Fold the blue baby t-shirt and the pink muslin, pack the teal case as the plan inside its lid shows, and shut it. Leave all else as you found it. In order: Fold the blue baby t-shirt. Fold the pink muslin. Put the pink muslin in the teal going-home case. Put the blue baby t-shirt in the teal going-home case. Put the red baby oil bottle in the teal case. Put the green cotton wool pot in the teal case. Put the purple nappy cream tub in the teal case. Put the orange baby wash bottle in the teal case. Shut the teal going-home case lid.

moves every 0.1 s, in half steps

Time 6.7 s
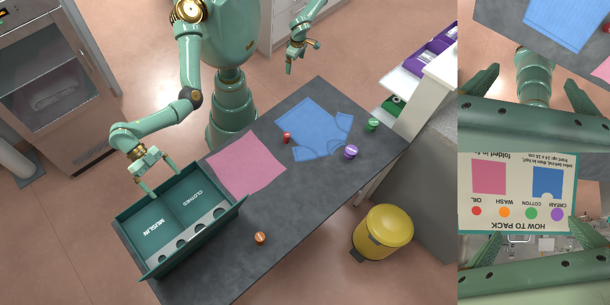C559 R437749370560560447554519582110e454732449 L563787537499600501440500420110e595729601

R581474501494464507500e493510505
R590482508497462508500e494512507
R596492518501458508500e494510507
R603502528505454507500e494510507
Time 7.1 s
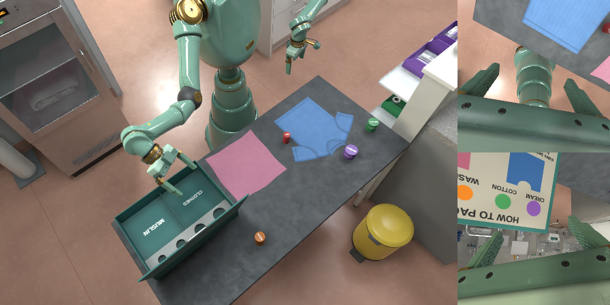C559 R456746372569564466526522594110e453734450 L563787537499600501440500420110e594729601

R606514540509454505500e494514507
R606524551514454507500e497514508
R605534560516454508500e499512507
R601540566520458511500e503512507
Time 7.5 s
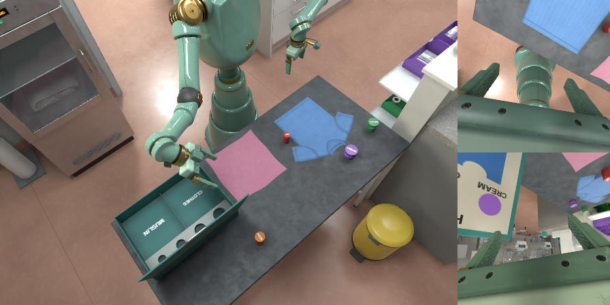C559 R476751381571570492497514599110e452737451 L563787537500600501440500420110e594729601

R601542570521464515500e512512508
R603540570519468520500e522510506
R609536569515474524500e534510508
R616526564508482529500e544508507
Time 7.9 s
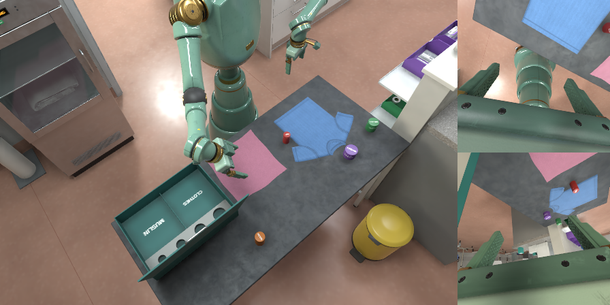C559 R501760397556580519472497596110e457739453 L563787537500600501440500420110e594729601

R625512560498486531500e555502507
R631500560487490531500e563500511
R637494562476492532500e569496514
R640496561462490529500e573498519
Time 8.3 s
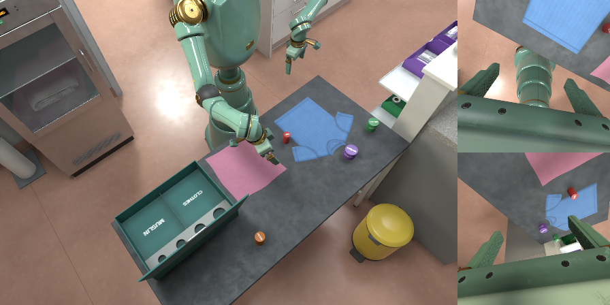C559 R528761409534593513465499594110e469739455 L563787537500600501440500420110e594729601

R638510544440482527500e573506530
R625524513417472524500e568520543
R603524481405460522500e554532551
R580514462404454520500e537538552
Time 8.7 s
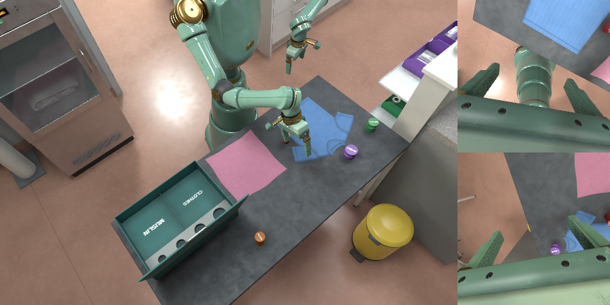C559 R552767410519591464442540571110e483742463 L563787537499600501440500420110e594729601

R570500460403448523500e525542555
R569484469405446527500e518542558
R577470492406444529500e514542559
R586458518407440530500e510542561
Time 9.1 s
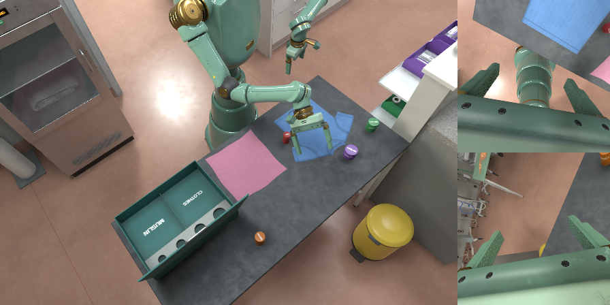C559 R567764405528556422415553508110e488750474 L563787537499600501440500420110e594729601

R595448545405440533500e508538562
R602440572404438536500e508534560
R607436596403438536500e507528553
R605432612401440537500e506522545
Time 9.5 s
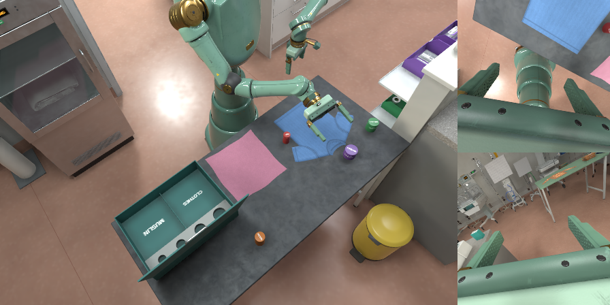C559 R589752421556511418417512445110e490757486 L563787537499600501440500420110e594729601

R601430622395442540500e505514533
R590430623390444542500e504504516
R580440618382448545500e504496498
R572456609375452548500e506488482
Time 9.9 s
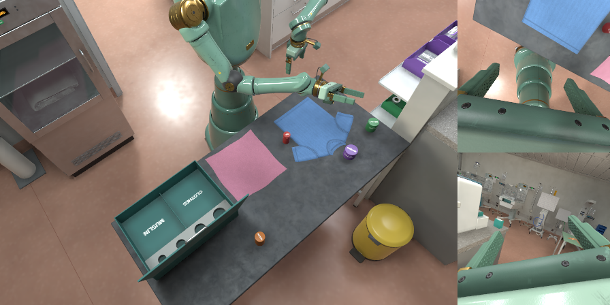C559 R608739446585480451451438439110e491758490 L563787537499600501440500420110e594729601

R559482590370458552500e506480467
R546504568367464556500e505472455
R530528540370468557500e504466446
R514548514376470561500e502460443
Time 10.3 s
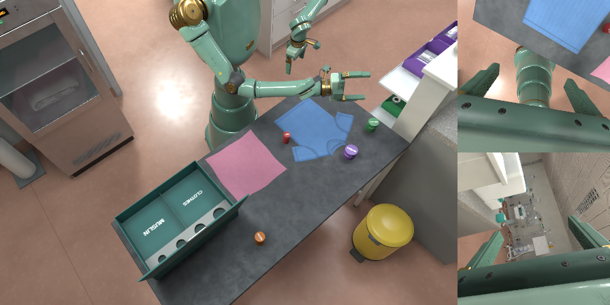C559 R617741458599489488489401503110e493753483 L563787537499600501440500420110e595729601

R500556494387470561500e503458445
R487560479397470560500e502456447
R477560477410470559500e504456453
R469550483425468555500e505456459
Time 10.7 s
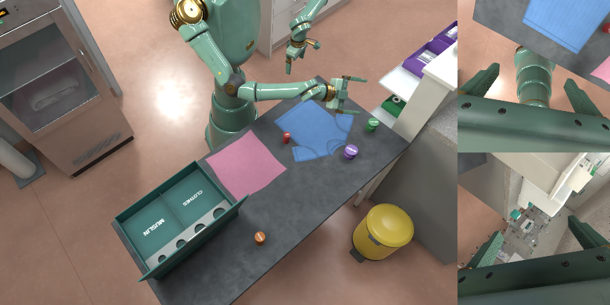C559 R614755455594535505519438576110e493744472 L563787537499600501440500420110e595729601

R461540495439466551500
R457534507449466549500
R453528517459466547500
R448524526467464546500e507460475
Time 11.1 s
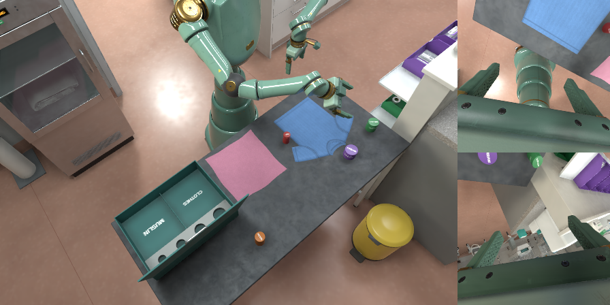C559 R605762457574566508512475596110e494736466 L563787537499600501440500420110e595729601

R445520534473464544500e505460476
R441520535477464542500e505462481
R437518537480464541500e506466484
R436516533484466539500e505468485
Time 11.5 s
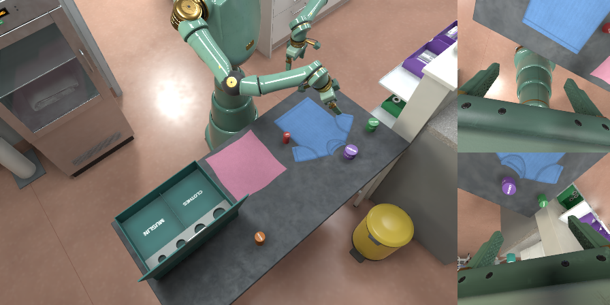C559 R592766464549586511491493599110e494729461 L563787537499600501440500420110e594729601

R435514527485468537500e505470487
R439510519486470534500e504472490
R441508514487472531500e505474491
R444506511488476529500e503478492
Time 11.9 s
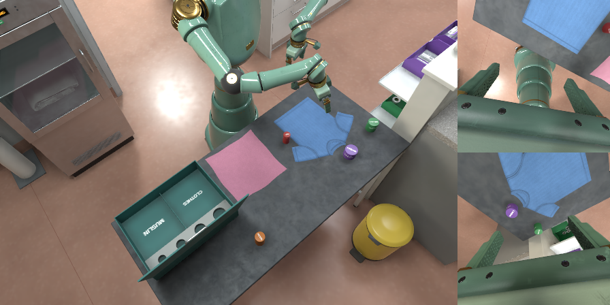C559 R580769467525596509471499596110e494724458 L563787537499600501440500420110e594729601

R449504508489478526500e504480494
R454502504490480524500e504482494
R460502502491482521500
R465500499492486518500
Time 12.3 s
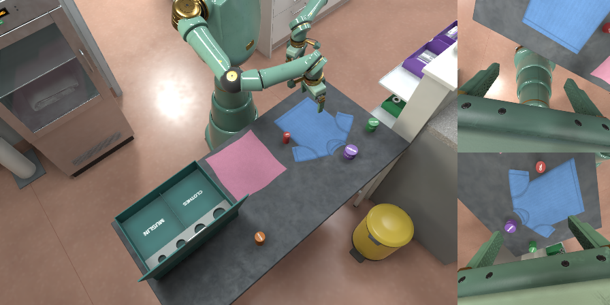C559 R570769467509600503458501591110e494720457 L563787537499600501440500420110e594729601

R471500499494488516500
R476498499495490513500
R482498499497492508500
R489498500498496505500
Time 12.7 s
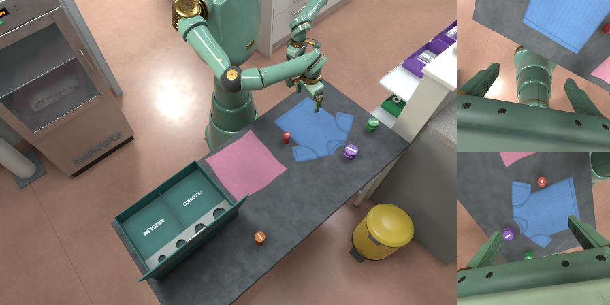C559 R566769467501600500452501587110e494718456 L563787537499600501440500420110e594729601

R494500500
R498500501501500502500
hold
hold
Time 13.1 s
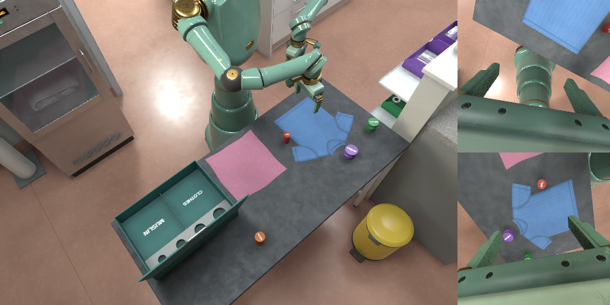C559 R565769467500600500451500587110e494718456 L563787537499600501440500420110e594729601

hold
hold
R499498503
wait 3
B501501498
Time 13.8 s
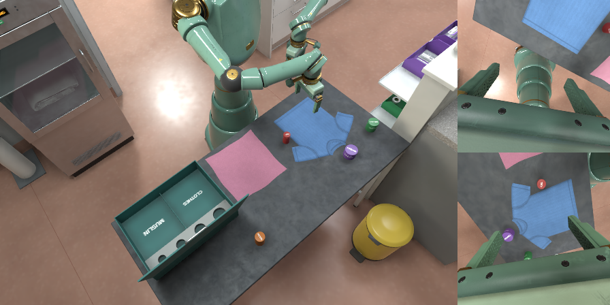C559 R565769467500600500451500587110e494718456 L563787537499600501440500420110e594729601

B505505492
B510511483
B516516474
R505500502 B520520467
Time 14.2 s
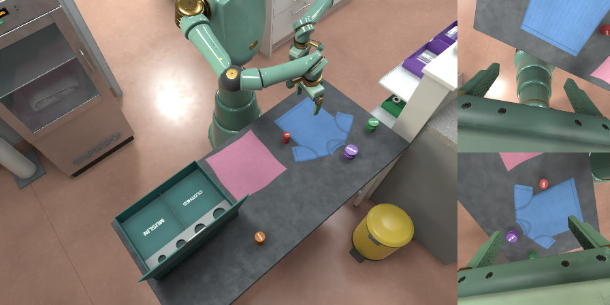C559 R566769464500600500457500590110e494718457 L568787533500600501435500424110e601729597

B523522462
B525524459
B525525458
B524524461
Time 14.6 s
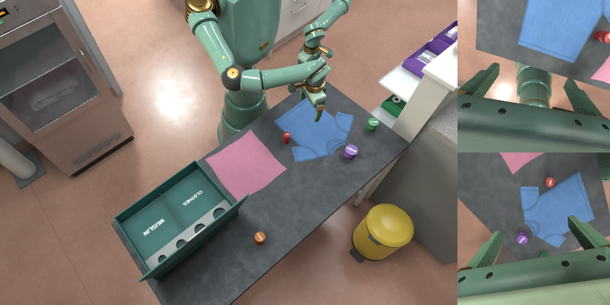C559 R567769456500600500467500595110e495718458 L577787525500600501427500432110e618729585

B522521465
B518517471
B512512479
B507508488
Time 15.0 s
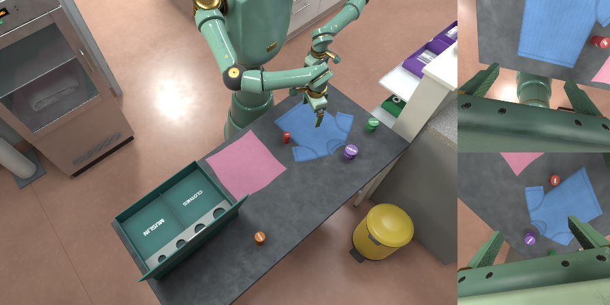C559 R568769451500600500475500597110e496718458 L583787519499600501422500438110e629729574

hold
hold
hold
hold
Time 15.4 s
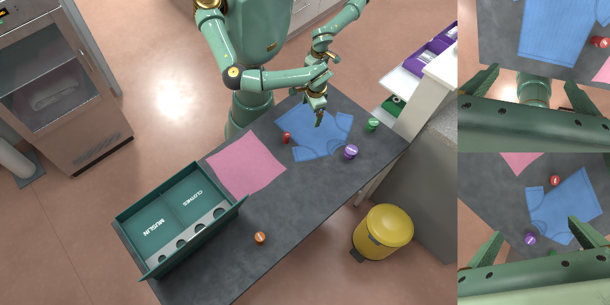C559 R568769451500600500475500597110e496718458 L583787519500600501422500438110e630729574

hold
hold
hold
hold
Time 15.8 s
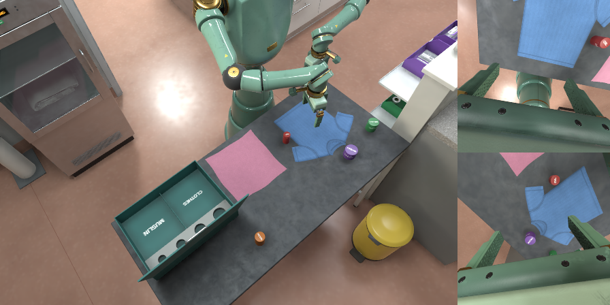C559 R568769451500600500475500597110e496718458 L583787519500600501422500438110e630729574

hold
hold
R500506500e499504498 L500506500e503496497
R500518500e500512496 L498518501e508498492
R498532501e500524494 L500532500e511508489
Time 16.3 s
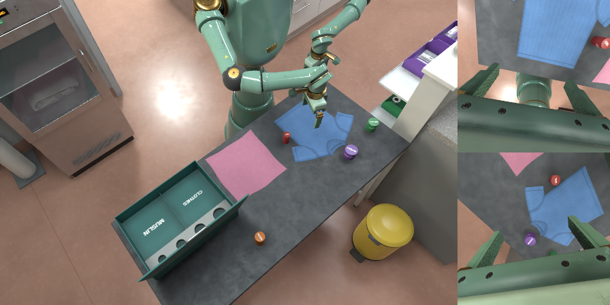C559 R568772451500600500475500597110e496719458 L583790519500600501422500438110e630728573

R498544501e499534492 L500544500e509520490
R500554500e500540494 L500552500e507528491
R500552500e500542496 L498552501e505530491
R500544500e500538496 L499546503e505530491
